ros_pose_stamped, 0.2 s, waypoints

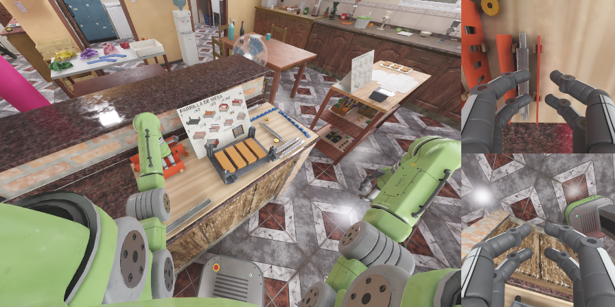R 440 -459 1113, 0 0 -100, -94 33 0, 16, tips 18 -16 147, 18 16 147, -18 16 147, -18 -16 147. L 494 397 1040, 0 -1 -100, -70 -71 0, 25, tips 18 22 147, 18 -18 147, -18 -17 147, -18 18 147. Base. Camera 108 14 1668, 62 11 -78, 17 -99 0
right_pose: {position: {x: 0.4399, y: -0.4593, z: 1.1134}, orientation: {x: -0.577, y: 0.817, z: 0.000, w: 0.001}}
right_gripper: {position: 0.0159}
right_thumb: {thumb_x: 0.0184, thumb_y: -0.0161, thumb_z: 0.1468}
right_index: {index_x: 0.0184, index_y: 0.0158, index_z: 0.1467}
right_middle: {middle_x: -0.0184, middle_y: 0.0158, middle_z: 0.1465}
right_ring: {ring_x: -0.0184, ring_y: -0.0158, ring_z: 0.1466}
left_pose: {position: {x: 0.4936, y: 0.3966, z: 1.0403}, orientation: {x: 0.925, y: -0.381, z: 0.002, w: 0.002}}
left_gripper: {position: 0.0246}
left_thumb: {thumb_x: 0.0184, thumb_y: 0.0224, thumb_z: 0.1471}
left_index: {index_x: 0.0184, index_y: -0.0182, index_z: 0.1468}
left_middle: {middle_x: -0.0184, middle_y: -0.0171, middle_z: 0.1468}
left_ring: {ring_x: -0.0184, ring_y: 0.0177, ring_z: 0.1469}
base: {forward: 0.0000, left: 0.0000, turn_left: 0.000}

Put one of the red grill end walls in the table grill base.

right_pose: {position: {x: 0.4400, y: -0.4596, z: 1.1133}, orientation: {x: -0.577, y: 0.817, z: 0.001, w: 0.001}}
right_gripper: {position: 0.0157}
right_thumb: {thumb_x: 0.0184, thumb_y: -0.0160, thumb_z: 0.1469}
right_index: {index_x: 0.0184, index_y: 0.0161, index_z: 0.1468}
right_middle: {middle_x: -0.0184, middle_y: 0.0161, middle_z: 0.1466}
right_ring: {ring_x: -0.0184, ring_y: -0.0163, ring_z: 0.1469}
left_pose: {position: {x: 0.4925, y: 0.3995, z: 1.0384}, orientation: {x: 0.924, y: -0.381, z: 0.001, w: 0.000}}
left_gripper: {position: 0.0031}
left_thumb: {thumb_x: 0.0184, thumb_y: 0.0114, thumb_z: 0.1431}
left_index: {index_x: 0.0184, index_y: 0.0008, index_z: 0.1398}
left_middle: {middle_x: -0.0184, middle_y: 0.0009, middle_z: 0.1399}
left_ring: {ring_x: -0.0184, ring_y: -0.0003, ring_z: 0.1399}
base: {forward: 0.0001, left: -0.0001, turn_left: 0.000}
